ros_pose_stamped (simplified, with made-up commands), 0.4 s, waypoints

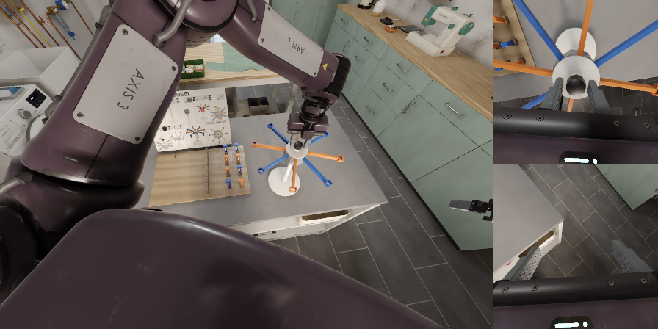R 430 -467 1224, 51 -23 -83, -12 -97 20, 110. L 540 -10 1153, 0 0 -100, 25 -97 0, 37. Base. Head 22 57. Camera 120 22 1610, 50 20 -84, 37 -93 0
right_pose: {position: {x: 0.4304, y: -0.4666, z: 1.2238}, orientation: {x: 0.956, y: -0.030, z: 0.271, w: 0.111}}
right_gripper: {position: 0.1100}
left_pose: {position: {x: 0.5402, y: -0.0098, z: 1.1527}, orientation: {x: 0.992, y: 0.125, z: 0.000, w: 0.001}}
left_gripper: {position: 0.0375}
base: {forward: 0.0000, left: 0.0000, turn_left: 0.000}
head: {pan: 0.378, tilt: 0.998}

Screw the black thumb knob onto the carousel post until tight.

right_pose: {position: {x: 0.4307, y: -0.4666, z: 1.2236}, orientation: {x: 0.956, y: -0.030, z: 0.271, w: 0.112}}
left_pose: {position: {x: 0.5408, y: -0.0104, z: 1.1524}, orientation: {x: 0.892, y: 0.453, z: 0.000, w: 0.000}}
head: {pan: 0.381, tilt: 0.999}
